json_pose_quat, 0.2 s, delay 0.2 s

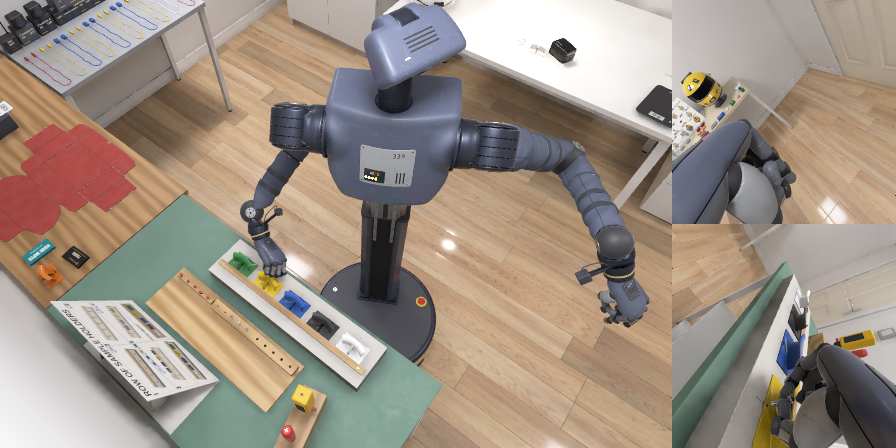R 185 -329 71, 45 -12 -89, 49 86 13, 0, tips 18 37 107, 19 52 108, 7 44 70, -10 41 62, -21 40 56. L 302 566 343, 0 0 -100, -75 -67 0, 0, tips 21 -44 80, 18 -47 124, 6 -44 74, -10 -40 66, -22 -38 60. Base. Camera 836 36 1444, -53 -12 -84, -17 98 -3
{"right": {"position": [0.185, -0.329, 0.071], "rotation": [0.237, 0.263, 0.935, 0.004], "gripper": 0.000, "thumb": [0.018, 0.037, 0.107], "index": [0.019, 0.052, 0.108], "middle": [0.007, 0.044, 0.070], "ring": [-0.010, 0.041, 0.062], "little": [-0.021, 0.040, 0.056]}, "left": {"position": [0.302, 0.566, 0.343], "rotation": [0.001, -0.913, 0.409, -0.002], "gripper": 0.000, "thumb": [0.021, -0.044, 0.080], "index": [0.018, -0.047, 0.124], "middle": [0.006, -0.044, 0.074], "ring": [-0.010, -0.040, 0.066], "little": [-0.022, -0.038, 0.060]}, "base": [0.000, 0.000, 0.000]}

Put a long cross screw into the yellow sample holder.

{"right": {"position": [0.186, -0.329, 0.064], "rotation": [0.240, 0.264, 0.934, 0.005], "thumb": [0.018, 0.039, 0.106], "index": [0.019, 0.050, 0.107], "middle": [0.006, 0.043, 0.070], "ring": [-0.010, 0.041, 0.063], "little": [-0.021, 0.040, 0.057]}, "left": {"thumb": [0.022, -0.044, 0.080], "index": [0.017, -0.049, 0.125], "middle": [0.006, -0.043, 0.074], "ring": [-0.010, -0.040, 0.067], "little": [-0.023, -0.039, 0.060]}}
